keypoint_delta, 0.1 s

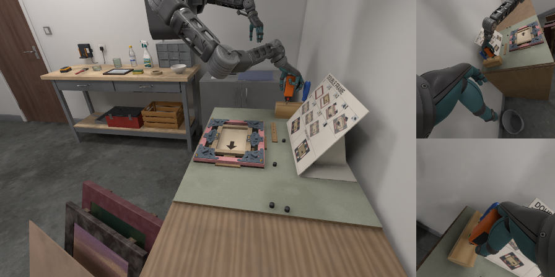R 406 381 1103, 0 100 0, 98 0 -21, 60, tips 15 10 124, 24 84 126, 6 85 125, -10 41 66. L 298 196 1559, 1 100 0, -39 1 92, 80, tips 14 0 125, 23 -94 126, 6 -94 125, -10 -40 66. Base. Camera 1392, -2 52 86, 100 5 0

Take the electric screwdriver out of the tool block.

R500500500504500499495500501t500502500i500498500m500497500r500499500 L500500500498500504502500496t500499500i500500500m500500500r500500499 B500500500
